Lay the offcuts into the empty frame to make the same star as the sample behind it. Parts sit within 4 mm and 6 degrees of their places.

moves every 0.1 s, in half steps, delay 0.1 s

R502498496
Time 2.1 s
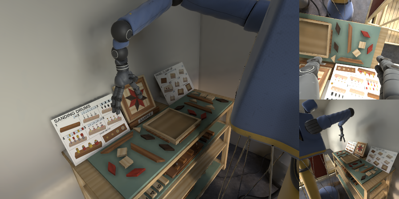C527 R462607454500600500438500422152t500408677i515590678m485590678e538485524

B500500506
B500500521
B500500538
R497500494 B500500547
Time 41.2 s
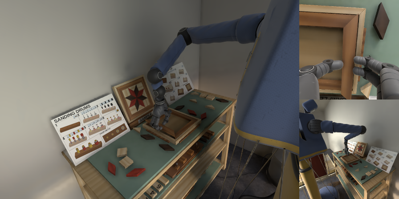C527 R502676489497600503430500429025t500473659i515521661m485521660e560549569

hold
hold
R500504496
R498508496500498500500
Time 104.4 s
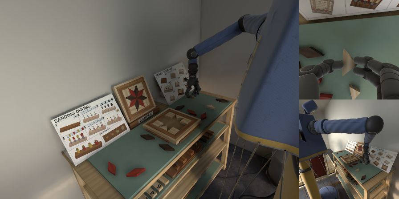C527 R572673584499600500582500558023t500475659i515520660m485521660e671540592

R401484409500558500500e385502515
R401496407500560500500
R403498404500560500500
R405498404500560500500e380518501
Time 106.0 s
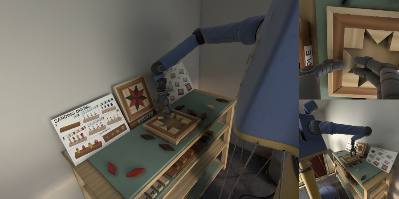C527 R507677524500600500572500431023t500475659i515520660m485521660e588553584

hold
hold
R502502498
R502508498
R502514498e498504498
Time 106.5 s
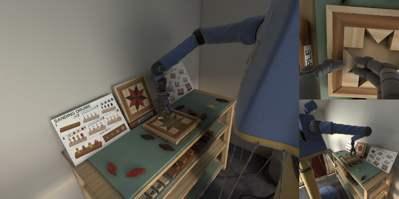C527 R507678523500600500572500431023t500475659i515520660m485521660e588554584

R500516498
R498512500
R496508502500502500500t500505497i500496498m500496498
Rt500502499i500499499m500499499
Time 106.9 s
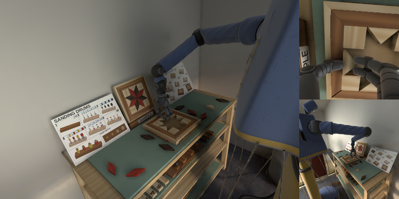C527 R507681524500600500572500431023t500475659i515520660m485521660e587555583

Rt500499500i500501500m500501500
Rt500497500i500502500m500502500
R500498498t500496500i500503500m500503500
Ri500505500m500504500
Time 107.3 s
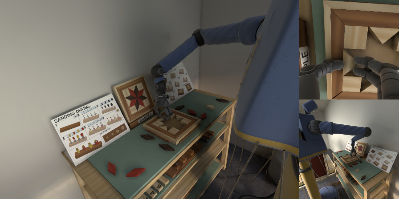C527 R507682524500600500571500430025t500474659i515521660m485522660e587555583

Rt500499500
Rt500501500m500501500
hold
hold
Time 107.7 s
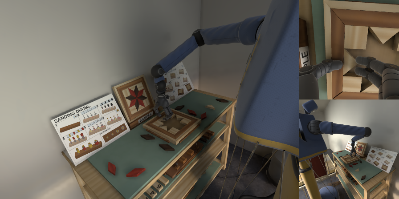C527 R507682524500600500571500430031t500472659i515526660m485526660e587555583

R508486499500502500500
R518476504500506500500t500496500i500504500m500504500
R547464514500520500500t500492500i500508500m500508500
R578462523500532500500t500493500
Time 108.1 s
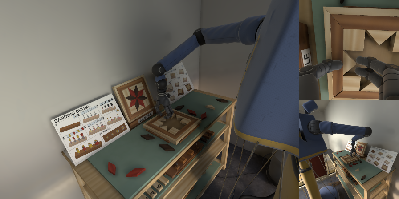C527 R509679525500600500569500427035t500470659i515528660m485528660e589554584

R606470534500544500500
R620482539500550500500e624488533
R626490541500554498500
R626494541500554498500
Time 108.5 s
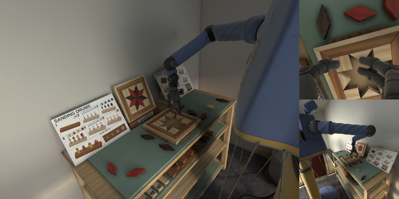C527 R532674533499600500542501409046t500465658i515534660m485534661e611551591

R626498541500554498500
R626500541500554498500
R626498543500554498500
R626498543500554498500e650480492
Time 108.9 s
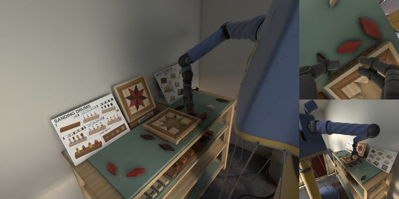C527 R558674542499600501503501400047t500465659i515534660m485534661e641550594

R626498543500554500500
R624498541500552500500
R624504541500552498500
R616508538500550500500
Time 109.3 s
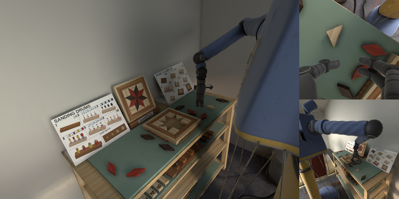C527 R585674552499600500465500406047t500465659i515534660m485534661e673546591

R597510531500540500500
R572510523502530500500
R543510514502520498500
R521506506
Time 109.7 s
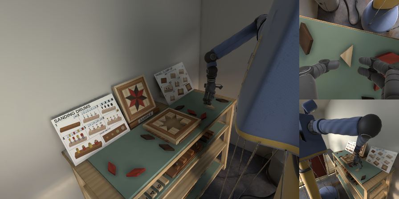C527 R604677558500600501440500420047t500465659i515534660m485534661e696542583

R506502499500502500500
hold
hold
hold
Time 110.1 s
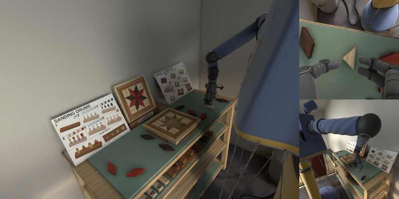C527 R605678559500600501439500421047t500465659i515534660m485534661e698542582

R502516498
R502534498
R500538498
R500530498t500503500i500495500m500495500
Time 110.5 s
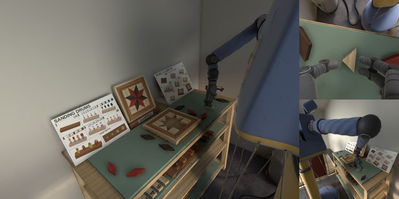C527 R605683559500600501439500421047t500465659i515534660m485534661e697543583

R502518496t500511500i500488500m500488500
R502506496t500510500
Rt500505500i500494499m500494499
Rt500500499i500499499m500499499
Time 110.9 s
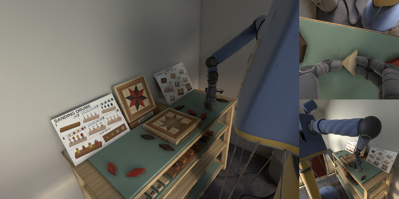C527 R605687559500600501439500421033t500471660i515526661m485526661e695544584

Rt500502497i500498498m500498498
Rt500505497i500497498m500497498
Rt500503498i500498499m500498499
R502494498
R500488498
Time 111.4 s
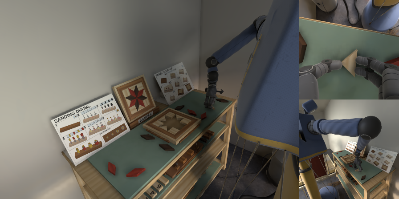C527 R605687559500600501439500421032t500471658i515525660m485525660e695544584

R500472496t500505498i500496499m500496499
R495456492500498500500
R480438478500488500500t500506498i500495499m500495499
R458432460500476500500
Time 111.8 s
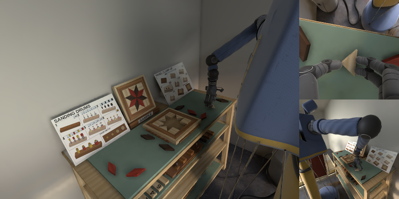C527 R605682559500600501439500421032t500471658i515525660m485525660e697543583

R434446438500460498500t500507497i500494498m500494498e426504529
R412468422500450498500e385518539
R397484409500440498500e358524545
R399494405500438498500e343526537
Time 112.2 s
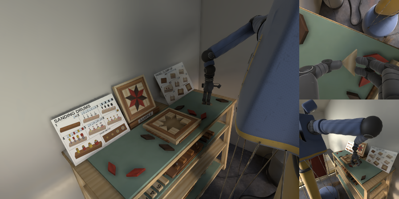C527 R593671548499600501461500408032t500471659i515525660m485525661e684544588

R403496408500440500500
R405496406500442500500
R407498408500444500500
R408498412500444500500e345522496
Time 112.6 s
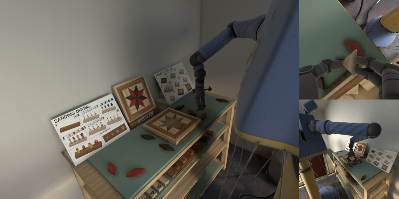C527 R572671529500600501504501400032t500471659i515525660m485525661e649550594

R406498412498442500500e346514486
R406500412498442500500e349516476
R410506414500444500500e359522469
R416514419500450502500e366508462
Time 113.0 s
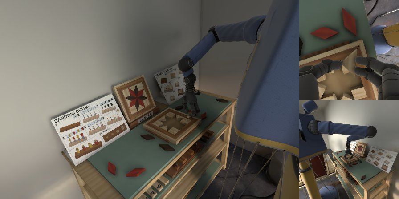C527 R552671511500600500544500410032t500471659i515525660m485525661e614554591

R434520436500460502500e388488466
R452520454500470502500e423492473
R473516472498482502500
R491510487
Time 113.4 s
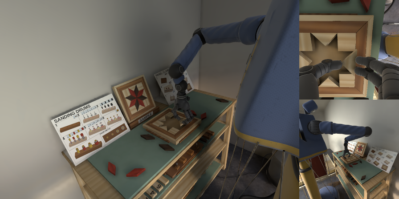C527 R537675498500600501569501428032t500471659i515525660m485525661e588554584

R500506496
R500502498500500500500
R500498498
hold
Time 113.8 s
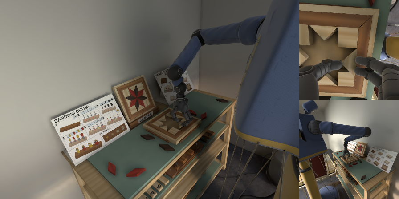C527 R535677496499600500572500431032t500471659i515525660m485525661e587555583

hold
R502498496
R503498494
R503504494
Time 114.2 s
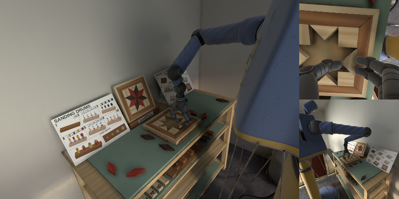C527 R535677496500600500572500431032t500471659i515525660m485525661e587555583

R502508496
R500514498
R500514498
R504514496
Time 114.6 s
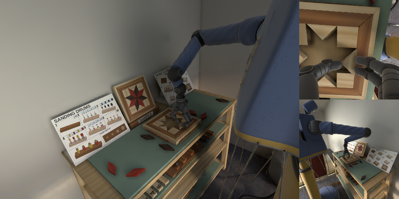C527 R536679496500600500572500430032t500471659i515525660m485525661e587557583

R505510493t500506498i500495498m500495498
R505506493t500502499i500498499m500498499
Rt500499500i500501500m500501500
Rt500498499i500503500m500503500
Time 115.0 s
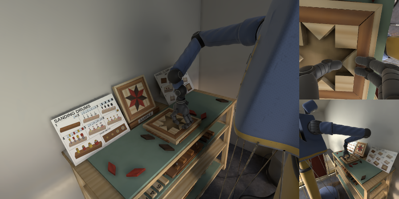C527 R536682495500600500572500430032t500470659i515525660m485525660e587559582

Rt500497500i500505501m500505501
Rm500504500
Rt500499500i500503500m500503500
Rt500501500
